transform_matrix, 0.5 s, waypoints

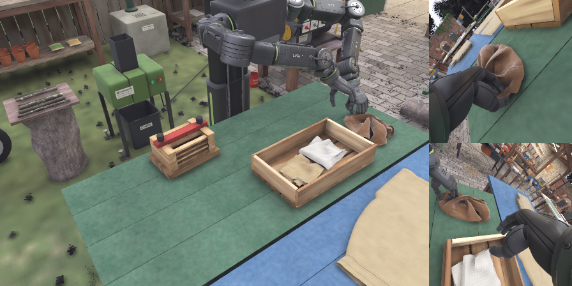R 517 29 187, 0 0 -100, 70 71 0, 34, tips 12 17 104, 18 63 106, 3 63 105, -11 63 102, -24 65 92. L 440 257 12, 2 0 -100, -97 25 -2, 14, tips 13 -29 103, 17 -54 105, 4 -57 105, -11 -54 102, -23 -56 92. Base. Camera 1149 -941 858, -67 44 -60, 59 81 -6
right matrix: -0.710 0.704 0.002 0.517 0.704 0.710 0.000 0.029 -0.001 0.001 -1.000 0.187; gripper: 0.034; thumb: 0.012 0.017 0.104; index: 0.018 0.063 0.106; middle: 0.003 0.063 0.105; ring: -0.011 0.063 0.102; little: -0.024 0.065 0.092
left matrix: -0.245 -0.969 0.019 0.440 -0.970 0.245 -0.004 0.257 0.000 -0.020 -1.000 0.012; gripper: 0.014; thumb: 0.013 -0.029 0.103; index: 0.017 -0.054 0.105; middle: 0.004 -0.057 0.105; ring: -0.011 -0.054 0.102; little: -0.023 -0.056 0.092
base: 0.000 0.000 0.000

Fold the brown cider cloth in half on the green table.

right matrix: -0.710 0.704 0.001 0.517 0.704 0.710 0.000 0.029 -0.001 0.001 -1.000 0.187; index: 0.018 0.064 0.106
left matrix: -0.245 -0.969 0.017 0.440 -0.970 0.245 -0.005 0.257 0.000 -0.017 -1.000 0.010; gripper: 0.018; thumb: 0.013 -0.024 0.105; middle: 0.004 -0.055 0.106; ring: -0.011 -0.055 0.102; little: -0.023 -0.057 0.092
